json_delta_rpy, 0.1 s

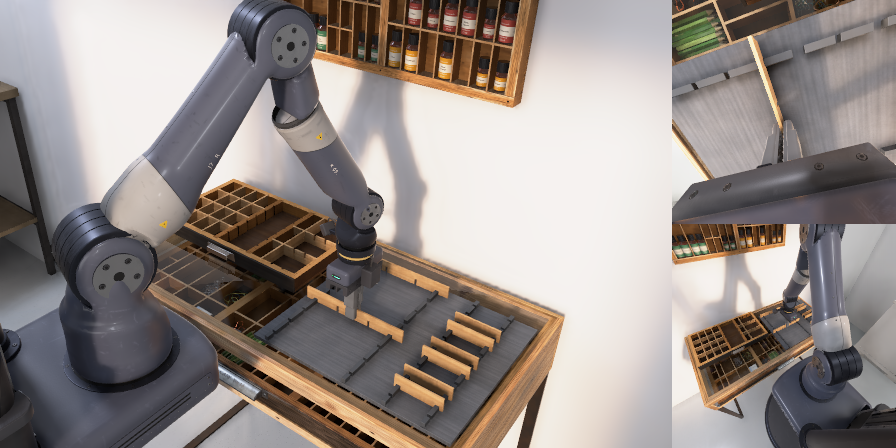R 454 -140 27, 0 0 -100, 100 0 0, 3. Base. Camera -343 -670 780, 70 50 -51, 60 -80 3

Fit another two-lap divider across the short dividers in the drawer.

{"arm": {"position": {"x": 0.0, "y": 0.0, "z": 9.0}, "grip": 0.00}}
